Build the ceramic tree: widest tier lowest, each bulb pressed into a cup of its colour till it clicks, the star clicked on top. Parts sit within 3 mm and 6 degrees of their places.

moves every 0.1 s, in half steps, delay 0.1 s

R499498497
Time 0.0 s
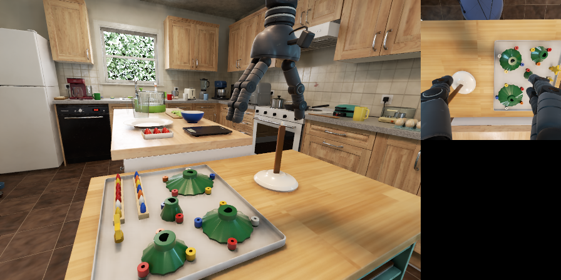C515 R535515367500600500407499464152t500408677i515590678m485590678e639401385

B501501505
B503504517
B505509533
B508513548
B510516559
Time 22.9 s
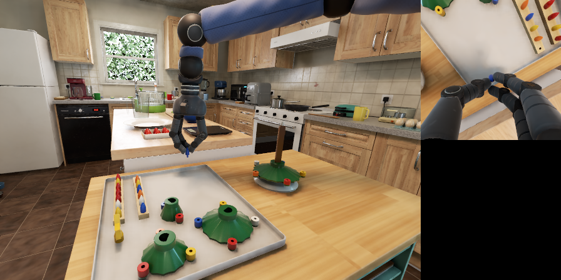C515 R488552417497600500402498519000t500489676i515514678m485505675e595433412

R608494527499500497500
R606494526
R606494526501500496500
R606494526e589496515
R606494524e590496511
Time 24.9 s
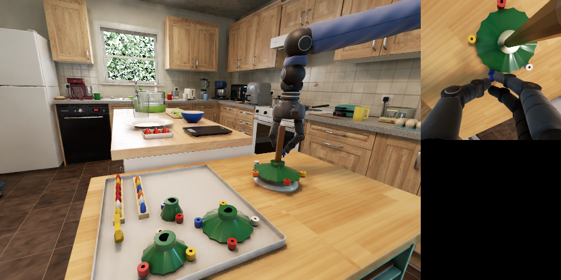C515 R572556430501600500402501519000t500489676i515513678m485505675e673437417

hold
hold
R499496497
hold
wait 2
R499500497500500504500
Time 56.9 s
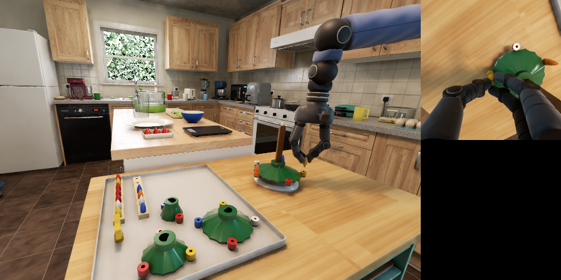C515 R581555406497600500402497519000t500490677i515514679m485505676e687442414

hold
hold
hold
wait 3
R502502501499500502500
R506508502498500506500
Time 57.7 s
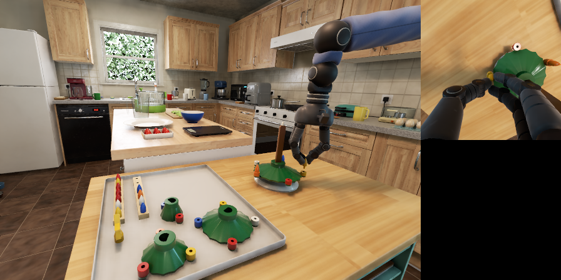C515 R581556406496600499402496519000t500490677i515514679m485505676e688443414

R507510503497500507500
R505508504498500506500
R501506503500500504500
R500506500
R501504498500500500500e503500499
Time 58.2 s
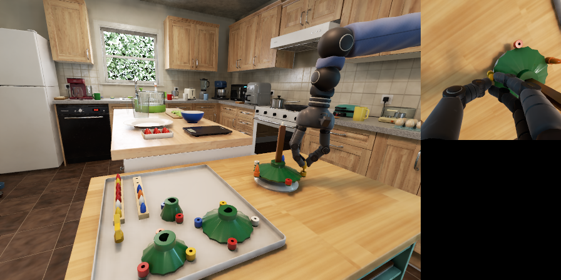C515 R582559408491600498402492519000t500490677i515514679m485505676e693446413

R499502497
hold
hold
hold
hold
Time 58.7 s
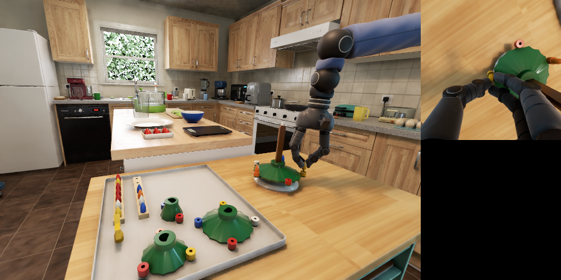C515 R582560408492600498402492519000t500490677i515514679m485505676e692446413

hold
R501502496t500513494i500482492m500494497
R504506495t500519491i500478490m500490495
R504510495t500520490i500477489m500490495
R501512496
R501518496t500518491
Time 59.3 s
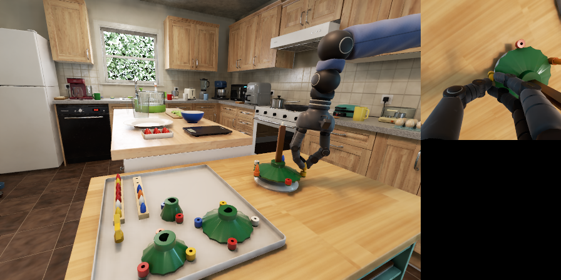C515 R582561407491600498402492519000t500492676i515515679m485503675e693447413

R503522497
R503526497t500520489i500479492
R503526497
R504520495
hold
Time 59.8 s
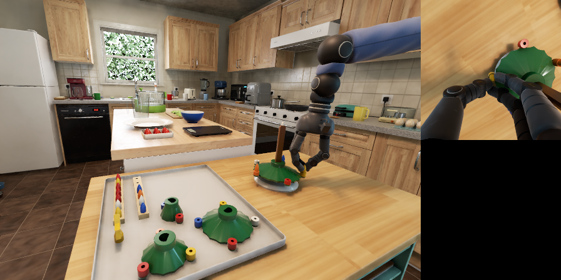C515 R582563407491600498402491519000t500493675i515516678m485503675e693448413

R501514496
R501508498
R501500498
R501492498
R500492496
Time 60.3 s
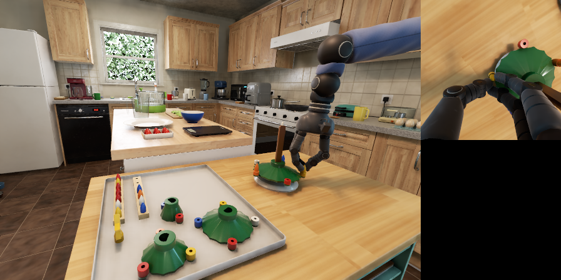C515 R582563407491600497402492519000t500493675i515516679m485503675e693448413

R498494493t500515493i500483494m500494497
Rt500505498i500494498m500498499
Rt500499500i500501500m500501500
Rt500498500i500502500m500502500
Rt500497499i500503499m500503500
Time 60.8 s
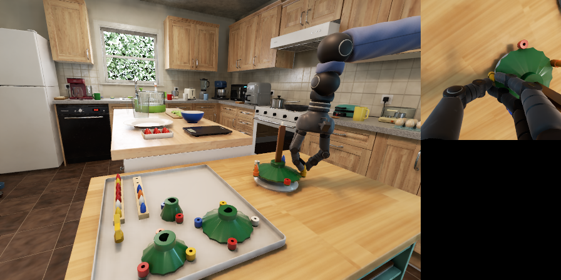C515 R582562407491600498402492519000t500491676i515518679m485504675e692447413

R499498497t500496499i500504499m500504500
Rt500490500i500507499m500511502
Rt500491501i500505500m500512503
Rt500493501i500499500m500510502
Rm500506502
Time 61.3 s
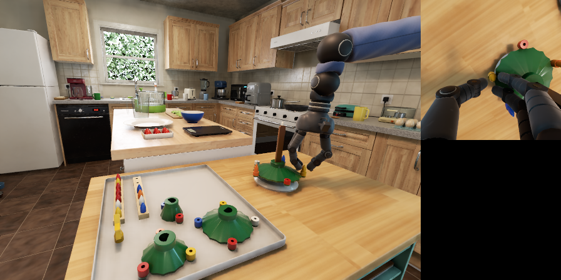C515 R582562407492600498402492519016t500481676i515523678m485516677e692447413

Ri500496500
hold
Rm500501500
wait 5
R499486497
R500472496e506490496
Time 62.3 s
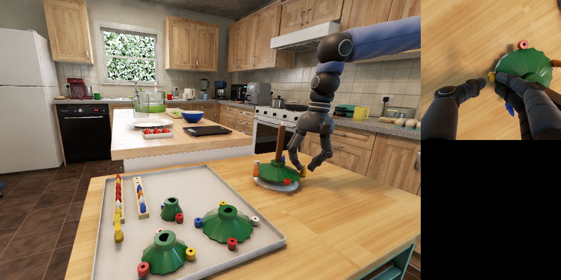C515 R582561407492600498402492519017t500479676i515520678m485519678e692447413

R494454487e504480495
R483444472e490476498
R461460446e458474509
R438484429e426474520
R414500441e400474526
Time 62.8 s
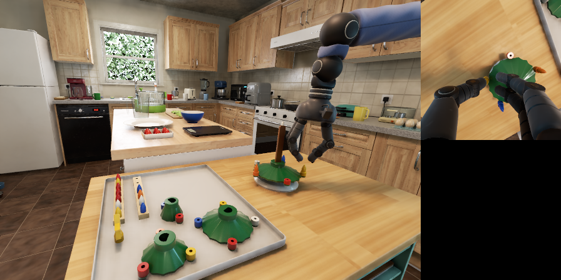C515 R574552397492600498402492519017t500479676i515519678m485519678e683439415

R398504465e384478524
R391502483500500500500e381482520
R389500493500500500500e383486515
R389500500500500500500e387490510
R388500502e391494505
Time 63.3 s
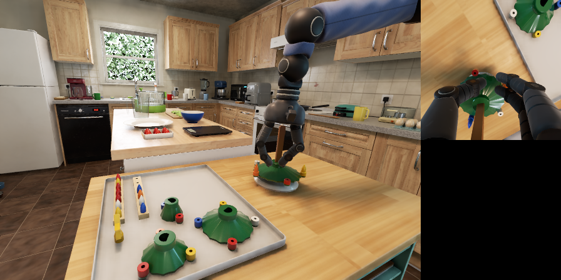C515 R545553393493600498402494519017t500479676i515519678m485519678e649433420

R389500504e393496499
R389502504502500501500
R389500504
R388500502
R390500502500500500500e397504484
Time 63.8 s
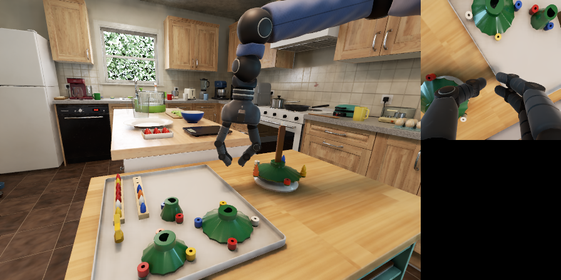C515 R515554394494600498402495519017t500479676i515519678m485519678e619432418

R390500502e395504478
R390500502502500501500e398508475
R390502502e399512472
R389500504
R389500504502500501500
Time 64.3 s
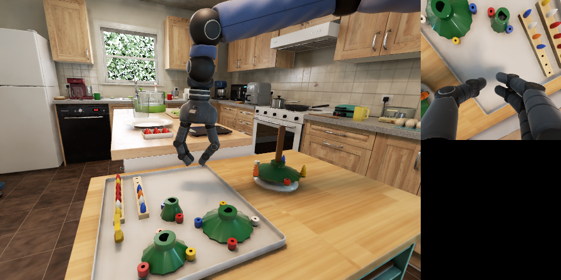C515 R484555395495600498402496519017t500479676i515519678m485519678e591433410

R390500502
R388500502e395516451
R390502502502500501500
R390500502
R392500503
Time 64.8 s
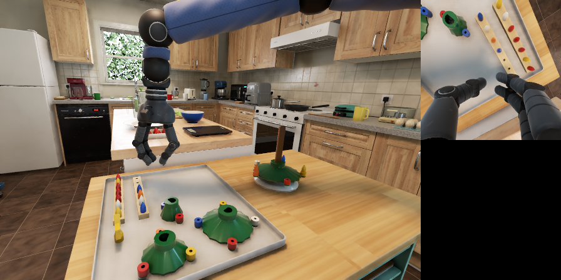C515 R454556397496600498402497519017t500479676i515519678m485519678e562438396

R395500504504500501500
R413504503
R431504501e422526435
R450506502502500501500
R466510500
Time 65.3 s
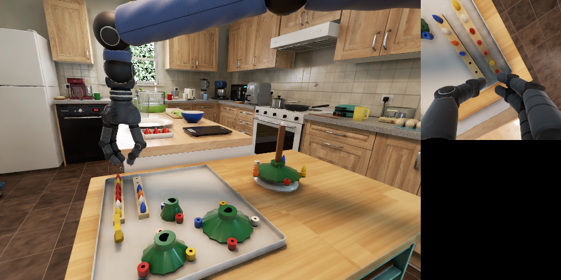C515 R432558398497600498402497519017t500479676i515519678m485519678e541444379

R483518500
R494522500
R501518498
R501512496
hold
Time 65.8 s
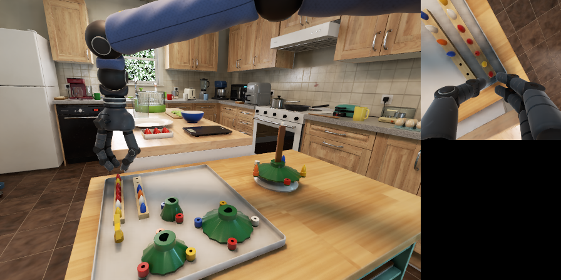C515 R429563398496600499402497519017t500479676i515519678m485519678e538449377

hold
hold
hold
R501498498
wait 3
R501504498
R501512498
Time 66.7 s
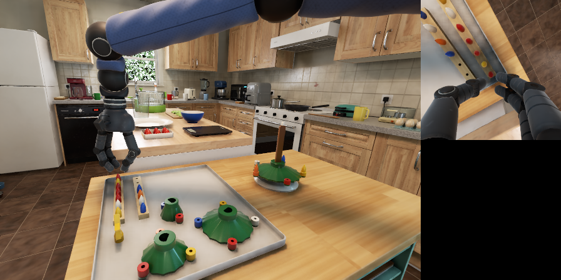C515 R429563398496600499402497519017t500479676i515519678m485519678e538449377

R503522499
R502526501t500503500i500495500m500496500
R501522498t500504500m500495500
R501516496t500504500i500495500m500495500
R501508496t500504500i500494500m500495500
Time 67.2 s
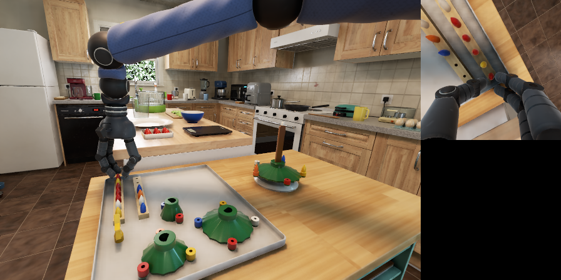C515 R429570398496600499402497519011t500482676i515516678m485516678e537453377

Rt500504500i500495500m500495500
Rt500504500i500498500m500495500
Rt500499500i500500499m500495500
Rt500501499i500496498m500499499
Rt500505498i500493497m500498498
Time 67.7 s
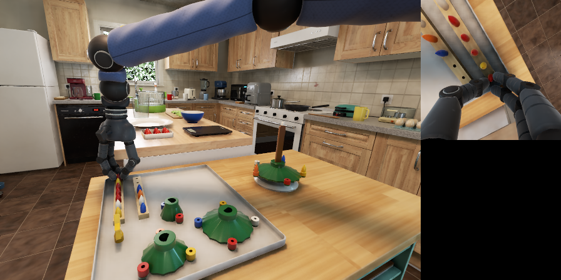C515 R429570398496600499402497519004t500485677i515513678m485509678e537454377

Rt500509496i500491497m500496497
Rt500510496m500495498
Rt500508497i500491497
hold
R501494498i500490496
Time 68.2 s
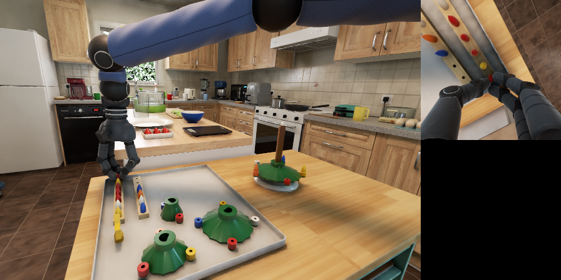C515 R429571398496600499402497519000t500488675i515513678m485504675e537454377

R501488498i500489496
R499480497
R500470496
R501458496
R510440497e503466497
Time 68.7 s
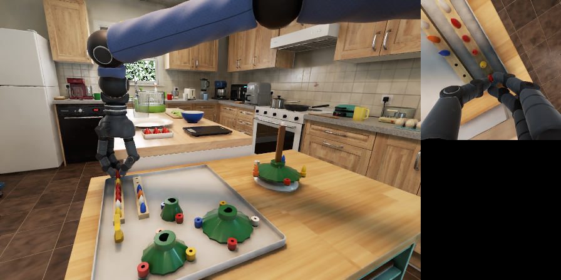C515 R429566398496600499402497519000t500488676i515513678m485504675e538450377

R523428496501502498500e519454507
R558442495501504498500e548456538
R591468492501504498500e576464564
R608484493499504497500e588472571
R611492491499506497500e588484566
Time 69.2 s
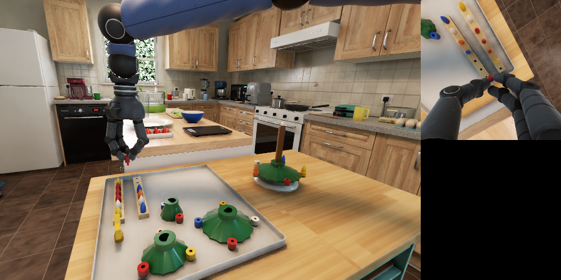C515 R444553398497600500402497521000t500488676i515513679m485504675e555437390

R611496490500506496500e586490559
R609496489500504496500e585490552
R609494489500504496500e584490548
R611496491500506496500e586492544
R611496491e585492540
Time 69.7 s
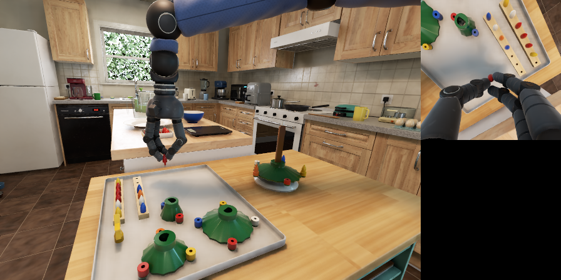C515 R473552396498600501403498526000t500488676i515513679m485504675e581432405

R609496491497504497500
R609496491500506496500
R609496491500506496500
R609494491500504496500e587494525
R609494491500504496500e588498523
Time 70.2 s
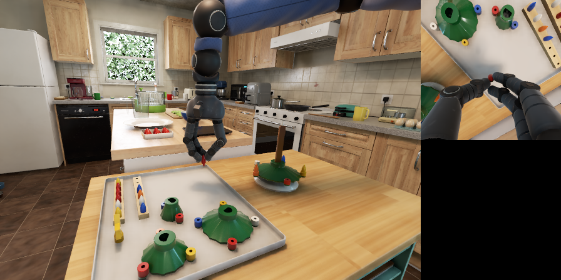C515 R503551394500600501405500530000t500488676i515513679m485504675e606430414

R609496489500506496500e591498520
R609496491499506497500
R609494491500506496500e589484509
R611494491e584468498
R609494491500504496500e586480499
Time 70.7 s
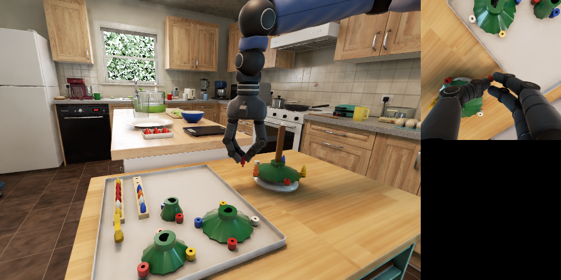C515 R532550392502600502406501535000t500488676i515513679m485504675e631426417

R607496490500506496500e595502505
R597496493e589508502
R582498493499504497500e577510500
R560504493
R538510496499502497500
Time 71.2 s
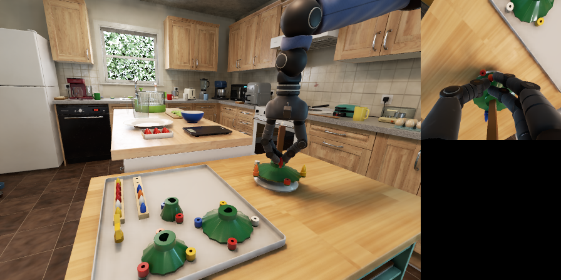C515 R558550391503600501408503539000t500488676i515513679m485504675e653427418

R519518496
R505522498
R499518497501500498500
R499510497
R501504496
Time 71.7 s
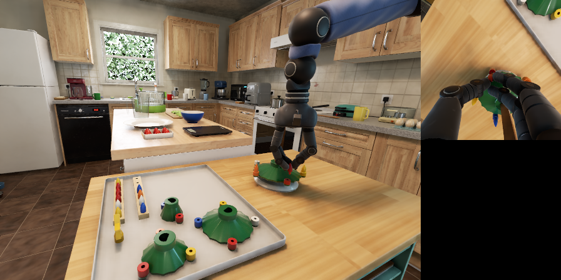C515 R562555391505600501408504539000t500488676i515513679m485504675e653430419

hold
hold
hold
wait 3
R499500497501500503500
R499502497500500506500
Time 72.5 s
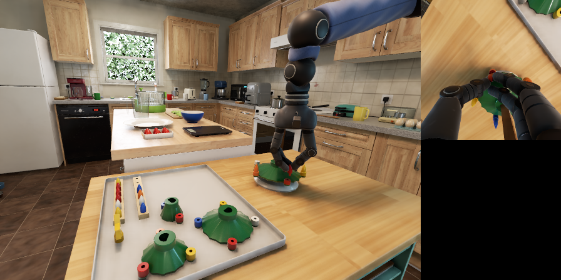C515 R562556391505600501408504539000t500488676i515513679m485504675e654430419

R501506498498500512500
R501508498499500514500
R501506498499500513500t500506498i500488495
R499504497500500511500
R499504497
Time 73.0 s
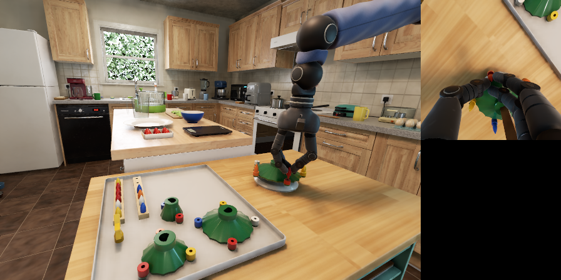C515 R562558391495600500408495539000t500488676i515512678m485504675e664435419

R499504497t500505498i500489496
R498504499t500502499i500492497m500503501
R501504498t500501500
Rt500502499
Rt500504499m500501501
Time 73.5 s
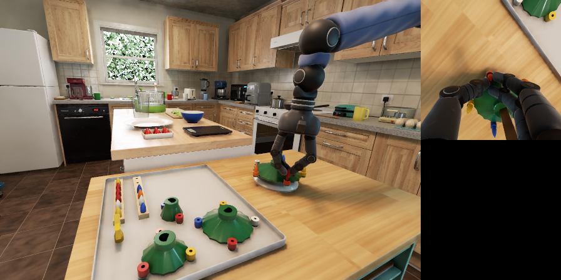C515 R562560391493600500408493539000t500486676i515512678m485506676e665436419

Rt500505498i500492497m500499500
Rt500506498i500491497
Rt500507497i500490496m500497499
Rt500508497
Ri500489496
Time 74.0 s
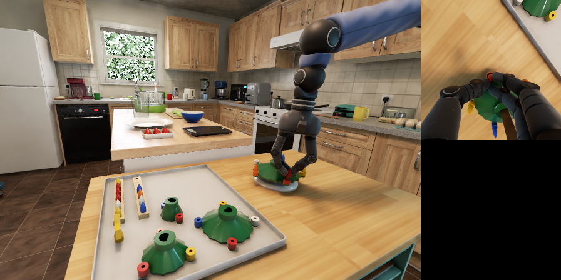C515 R562560391493600500408493539000t500487676i515512678m485505676e665437419

hold
hold
R500498496
R500494496e501496498
R500492496
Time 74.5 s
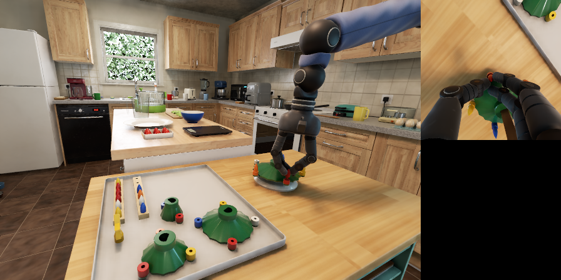C515 R562559391493600500408493539000t500488676i515512679m485504676e664436419

R500492494
hold
R501494498
hold
hold
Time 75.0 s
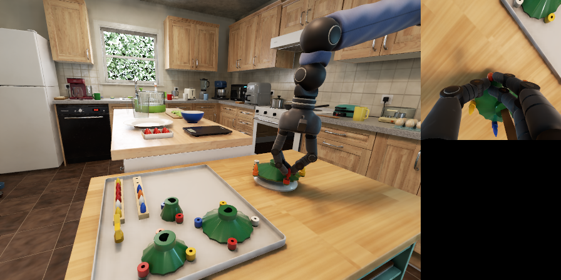C515 R562558391493600500408494539000t500488676i515512679m485504676e665435419

R499498497
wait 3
R501498498498500499500
hold
R499496497496500499500
R499498497
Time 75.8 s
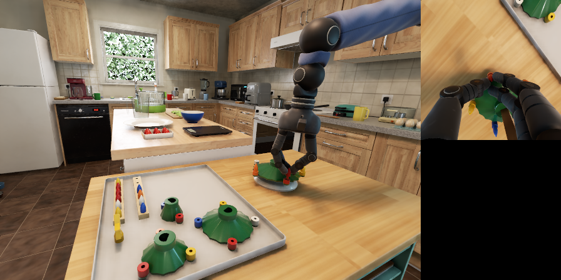C515 R562559391493600499408494539000t500488676i515512679m485504676e665435419

R501502498
R501504498
R501504498
hold
R501502496
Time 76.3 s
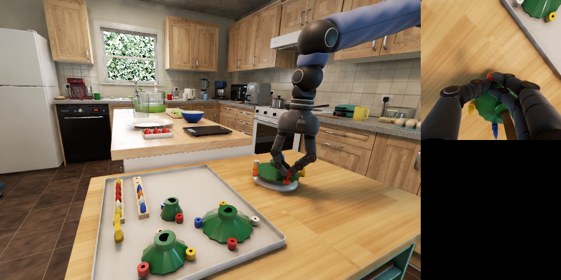C515 R562560391494600497408495539000t500488676i515512679m485504676e664436419

hold
hold
R499500497
hold
hold
